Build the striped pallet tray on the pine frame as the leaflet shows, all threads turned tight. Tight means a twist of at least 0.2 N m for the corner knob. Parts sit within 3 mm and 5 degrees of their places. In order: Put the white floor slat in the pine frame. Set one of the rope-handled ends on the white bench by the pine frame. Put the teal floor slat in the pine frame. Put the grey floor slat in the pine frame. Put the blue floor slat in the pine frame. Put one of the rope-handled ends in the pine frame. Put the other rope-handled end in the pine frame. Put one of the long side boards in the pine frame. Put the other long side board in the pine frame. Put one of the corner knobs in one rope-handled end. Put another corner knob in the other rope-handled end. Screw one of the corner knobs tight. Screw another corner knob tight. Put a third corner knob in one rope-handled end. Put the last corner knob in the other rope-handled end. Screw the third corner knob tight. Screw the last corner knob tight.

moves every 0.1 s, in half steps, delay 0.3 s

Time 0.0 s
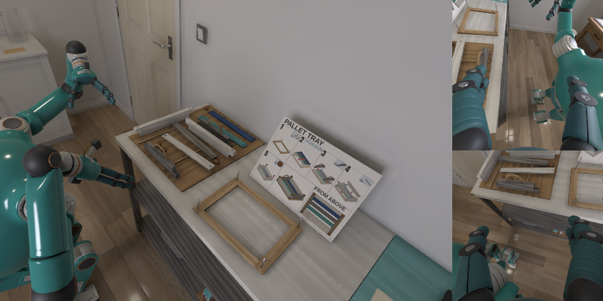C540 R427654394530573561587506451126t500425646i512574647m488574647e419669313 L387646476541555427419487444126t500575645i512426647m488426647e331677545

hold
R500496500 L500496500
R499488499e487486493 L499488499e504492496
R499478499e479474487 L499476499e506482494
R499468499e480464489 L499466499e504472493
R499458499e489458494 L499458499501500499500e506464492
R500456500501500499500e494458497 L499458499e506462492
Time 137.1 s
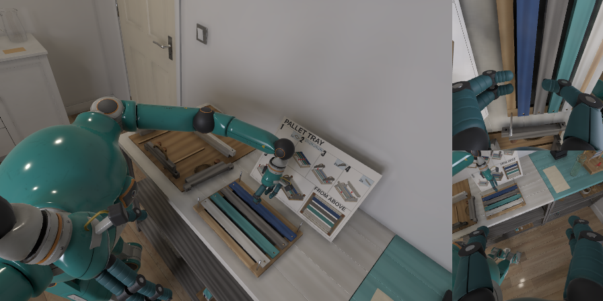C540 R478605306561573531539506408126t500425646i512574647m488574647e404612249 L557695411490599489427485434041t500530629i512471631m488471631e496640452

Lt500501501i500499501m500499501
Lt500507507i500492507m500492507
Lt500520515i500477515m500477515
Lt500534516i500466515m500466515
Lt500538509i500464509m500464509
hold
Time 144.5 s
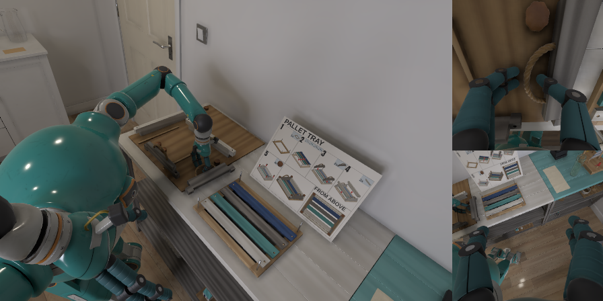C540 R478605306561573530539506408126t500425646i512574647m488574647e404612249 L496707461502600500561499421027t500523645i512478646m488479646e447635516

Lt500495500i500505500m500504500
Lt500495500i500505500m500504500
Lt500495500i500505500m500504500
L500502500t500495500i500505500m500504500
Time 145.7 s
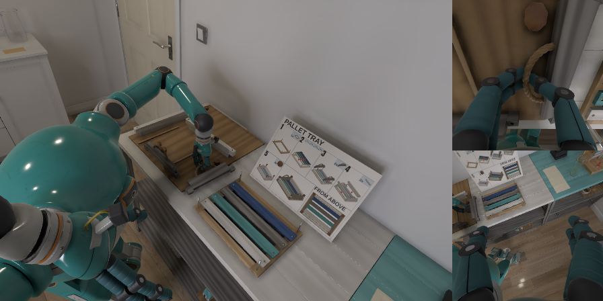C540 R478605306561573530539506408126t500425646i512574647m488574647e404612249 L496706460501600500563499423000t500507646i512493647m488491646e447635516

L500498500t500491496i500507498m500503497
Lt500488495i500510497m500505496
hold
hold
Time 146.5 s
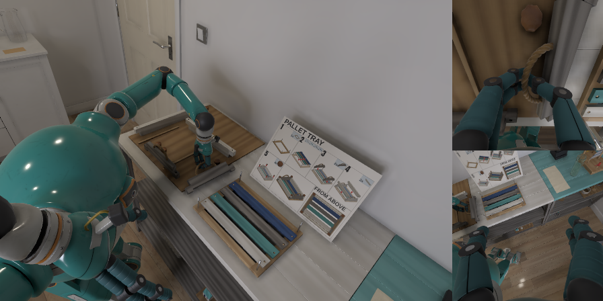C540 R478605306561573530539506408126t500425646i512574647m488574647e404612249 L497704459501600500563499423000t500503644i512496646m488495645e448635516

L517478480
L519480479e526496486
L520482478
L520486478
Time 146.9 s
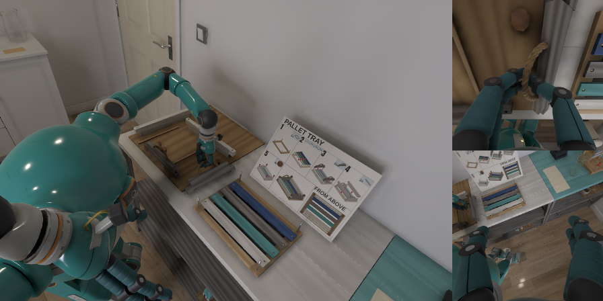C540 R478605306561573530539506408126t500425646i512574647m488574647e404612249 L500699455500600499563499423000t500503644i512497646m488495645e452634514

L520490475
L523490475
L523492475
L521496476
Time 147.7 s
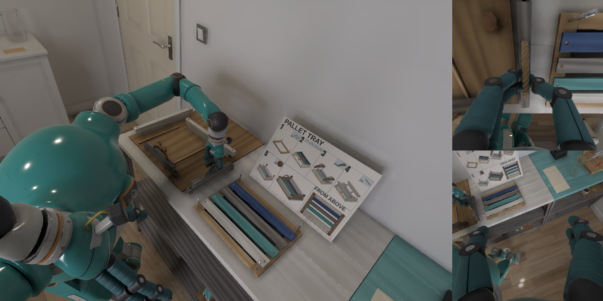C540 R478605306561573530539506408126t500425646i512574647m488574647e404612249 L509694445500600499563499423000t500503644i512496646m488495645e464636506

L506500494
L501498499
L500488500
L500476500
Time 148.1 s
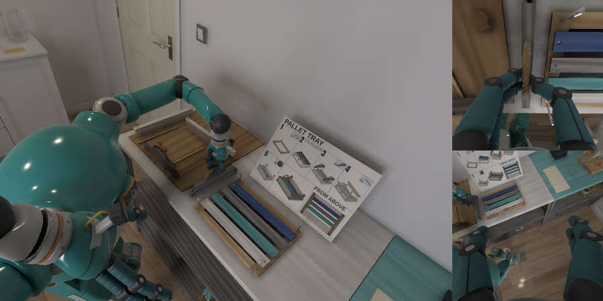C540 R478605306561573530539506408126t500425646i512574647m488574647e404612249 L511694442500600499563499423000t500503644i512496646m488495645e467637504

L500466500
L500458500
L501460501
L500468500
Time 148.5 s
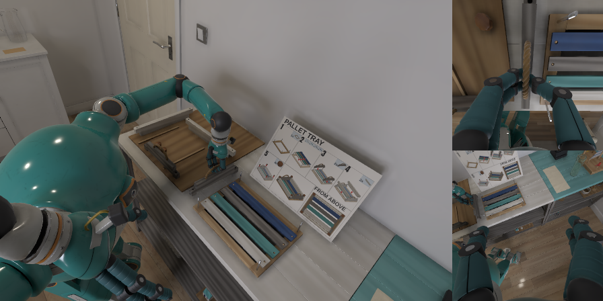C540 R478605306561573530539506408126t500425646i512574647m488574647e404612249 L511690442500600499563499423000t500503644i512496646m488495645e467636504

L500484500
hold
hold
L503482492
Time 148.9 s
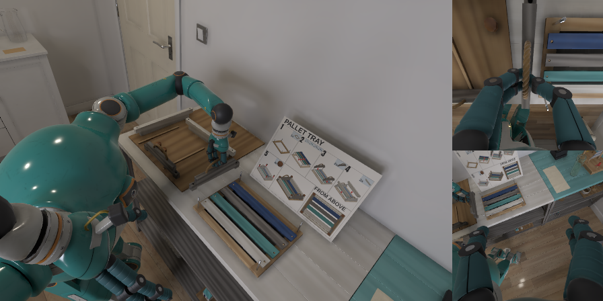C540 R478605306561573531539506408126t500425646i512574647m488574647e404612249 L511682442501600499563499423000t500503644i512496646m488495645e467633503

L507464482
L512452472501498499500
L516450462503496500500
L520462455501496501500
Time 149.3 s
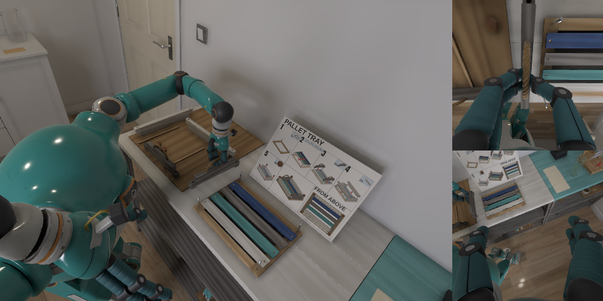C540 R478605307561573530539506408126t500425646i512574647m488574647e404612249 L511680441500600499563499423000t500503644i512496646m488495645e468632503

L519482453500496500500
L516500462500496500500
L512510472
L506508486
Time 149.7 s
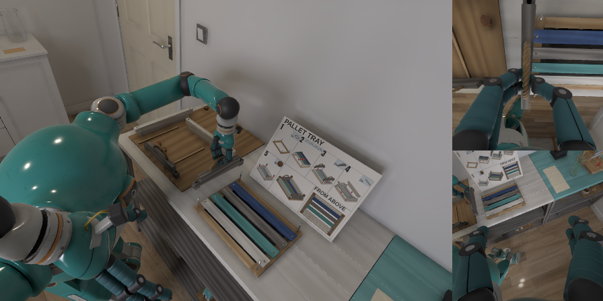C540 R478605306561573530539506408126t500425646i512574647m488574647e404612249 L515671432500600500565500424000t500503644i512496646m488495645e475629496

L501502496
L500500500
hold
hold
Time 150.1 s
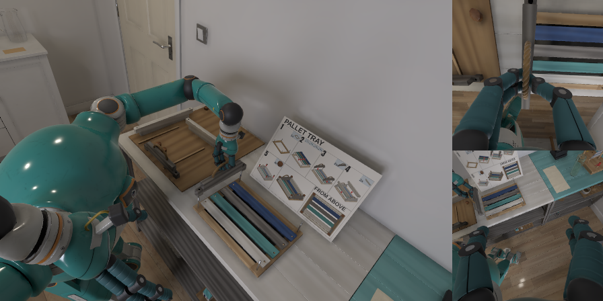C540 R478605306561573530539506408126t500425646i512574647m488574647e404612249 L517672427500600500566500425000t500503644i512496646m488495645e480630490

hold
hold
L500502500
L500504497
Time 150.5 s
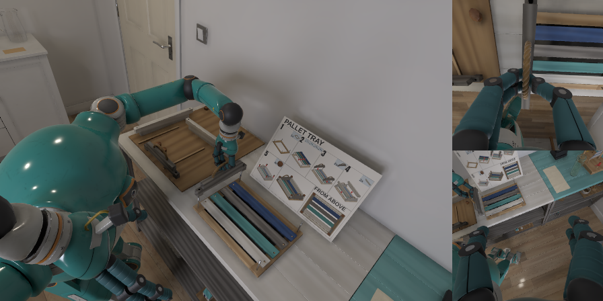C540 R478605306561573531539506408126t500425646i512574647m488574647e404612249 L517672427500600500566500425000t500503644i512496646m488495645e480630490

L501506496
L503506497500498500500
L501506499
L500506497
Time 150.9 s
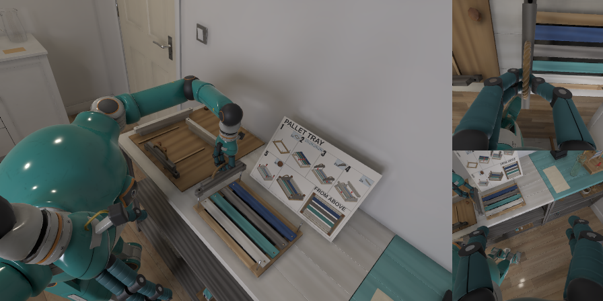C540 R478605306561573530539506408126t500425646i512574647m488574647e404612249 L517673427500600500566500425000t500503644i512496646m488495645e480630490

L500506497e501494499
L500506500
L500506500
L500506500
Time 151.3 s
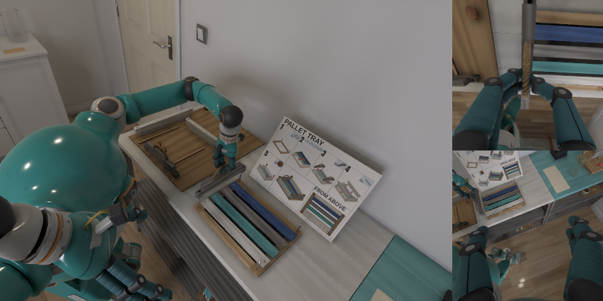C540 R478605306561573530539506408126t500425646i512574647m488574647e404612249 L517674426500600500567500426000t500503644i512496646m488495645e480631490

L500508500
L500506500
L500506500
L500506500
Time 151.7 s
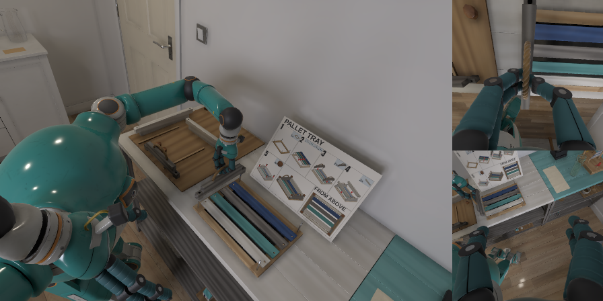C540 R478605306561573530539506408126t500425646i512574647m488574647e404612249 L517676426500600500567500426000t500503644i512496646m488495645e480630490

hold
hold
hold
hold
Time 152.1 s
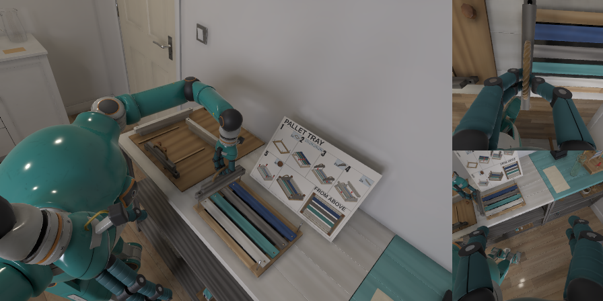C540 R478605306561573530539506408126t500425646i512574647m488574647e404612249 L517677426500600500567500426000t500503644i512496646m488495645e480631490

hold
L500496500
L500490500
L500488500
L501490501
L501494501
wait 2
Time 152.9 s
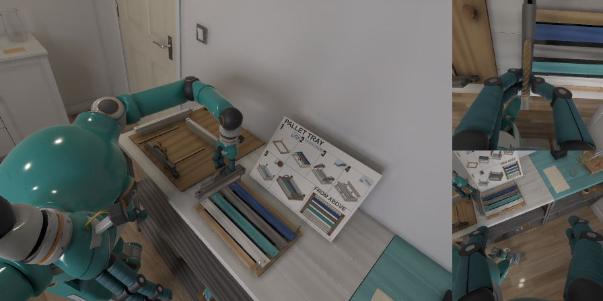C540 R478605306561573530539506408126t500425646i512574647m488574647e404612249 L517676426500600500567500426000t500503644i512496646m488495645e480630490

hold
hold
hold
hold
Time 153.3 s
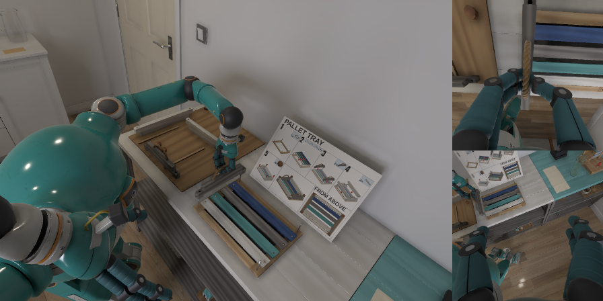C540 R478605306561573530539506408126t500425646i512574647m488574647e404612249 L517675426500600500567500426000t500503644i512496646m488495645e480630490

L499498501
L499500501
L500502500
L500506500
L500506500
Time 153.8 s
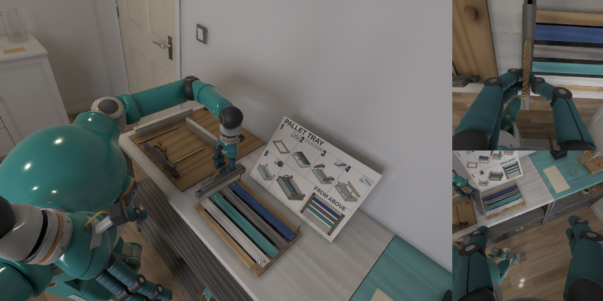C540 R478605306561573530539506408126t500425646i512574647m488574647e404612249 L517675426500600500567500426000t500503644i512496646m488495645e480630490

L500506500
L500506500
L500508500
L500508500
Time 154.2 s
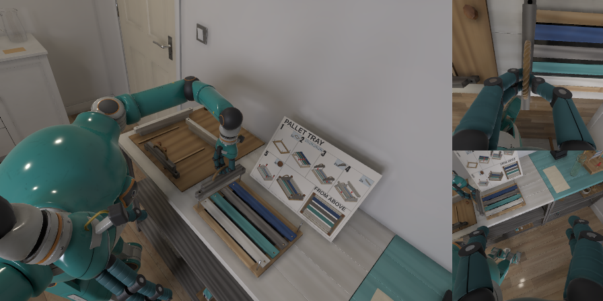C540 R478605306561573530539506408126t500425646i512574647m488574647e404612249 L517676426500600500567500426000t500503644i512496646m488495645e480631490

L500506500500502500500
hold
hold
hold
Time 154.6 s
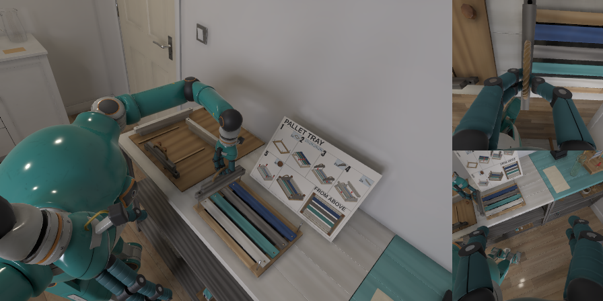C540 R478605306561573530539506408126t500425646i512574647m488574647e404612249 L517678426500600500567500426000t500503644i512496646m488495645e480631491

hold
hold
L499524501
L499544501500498500500
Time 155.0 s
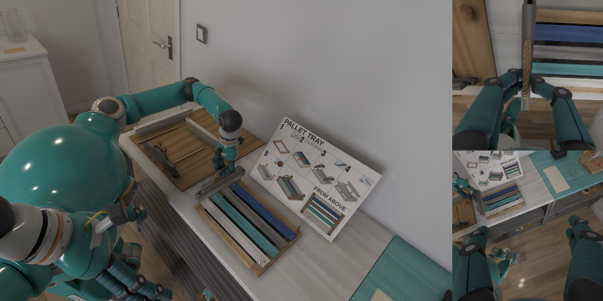C540 R478605306561573530539506408126t500425646i512574647m488574647e404612249 L517678426500600500566500425000t500503644i512496646m488495645e480632491

L500532500
hold
hold
hold
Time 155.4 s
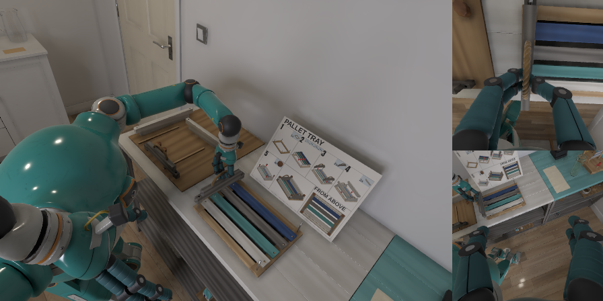C540 R478605306561573530539506408126t500425646i512574647m488574647e404612249 L517684427500600500567500426000t500503644i512496646m488495645e480634491

L500500500
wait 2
L500508500
L501518501
L501524501i500507497
L501524501
L500526500
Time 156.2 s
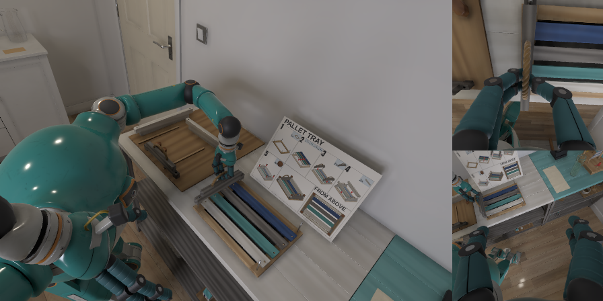C540 R478605306561573530539506408126t500425646i512574647m488574647e404612249 L517685426500600500567500426000t500503644i512497646m488495645e480635491

L500532500
hold
hold
hold
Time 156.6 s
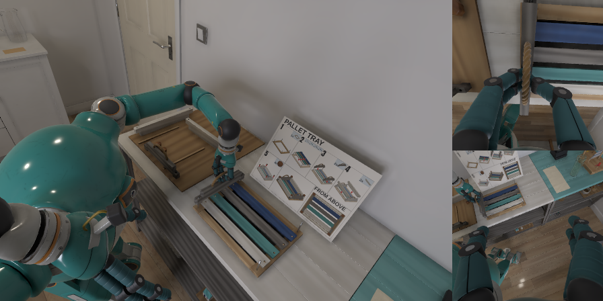C540 R478605306561573531539506408126t500425646i512574647m488574647e404612249 L518687426501600499567499426000t500502643i512497646m488495644e479636491

hold
L500518503
L503506503501498501500
L503500503501498501500
L503498503
hold
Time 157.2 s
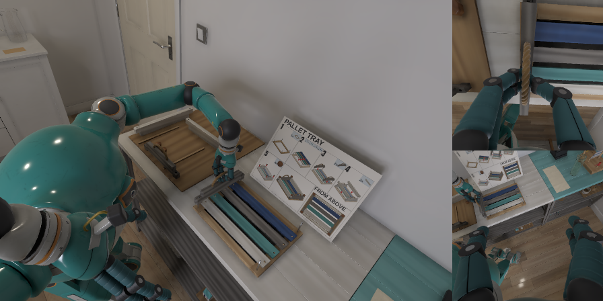C540 R478605306561573530539506408126t500425646i512574647m488574647e404612249 L518687426500600499567499426000t500502643i512497645m488495644e480636491

L500504500
L499526499
L497546500
L500546500
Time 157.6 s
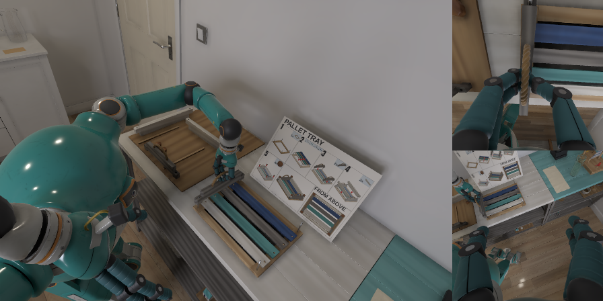C540 R478605306561573530539506408126t500425646i512574647m488574647e404612249 L518687427500600500568500426000t500503644i512497646m488495645e480636491

L500522500
L500512500
L500510500
hold
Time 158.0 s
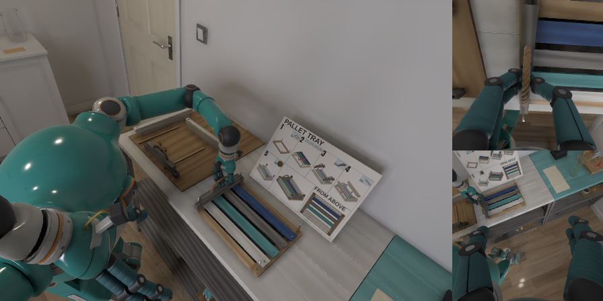C540 R478605306561573530539506408126t500425646i512574647m488574647e404612249 L518694427500600500568500426000t500503644i512497645m488495645e480640491

hold
hold
L499506501
L499502501t500499499i500500499m500500499
L500498500t500510501i500490501m500491501
